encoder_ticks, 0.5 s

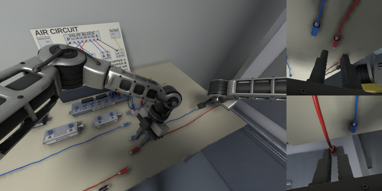R joints 97 54 -125 106 -135 84 -53, 474 -402 72, 32 -63 -71, 89 45 0, 12. L joints 90 -4 -113 88 -69 96 34, 287 14 64, -33 47 -82, -82 -58 0, 24. Torso joints 450. Base. Head 0 45. Camera 121 0 476, 71 0 -71, 0 -100 0
3147,2667,626,3252,518,3009,1446,12,3072,2003,766,3053,1262,3138,2438,24,450,0,0,2048,2049,2560

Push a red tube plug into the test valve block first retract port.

3147,2667,626,3252,518,3009,1446,0,2990,1963,702,2946,1277,3181,2405,24,450,0,0,2048,2049,2560
